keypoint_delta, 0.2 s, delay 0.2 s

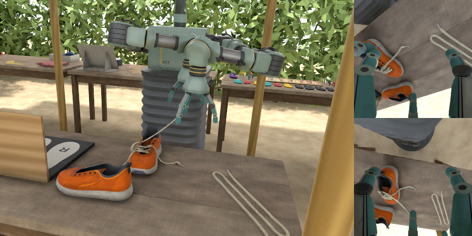R 53 326 1173, -4 100 -1, 84 3 -54, 142, tips 0 -82 146, 71 41 146, -70 40 147. L 73 325 999, -4 100 -2, 98 4 -21, 142, tips 0 82 147, 70 -40 147, -71 -40 146. Base. Camera 535, 1 32 95, 100 -5 0

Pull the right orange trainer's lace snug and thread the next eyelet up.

R544492504502505490512498507i500500500m483510489 L554492511508497510505505493t500500500i520493488m499500500 B500500500
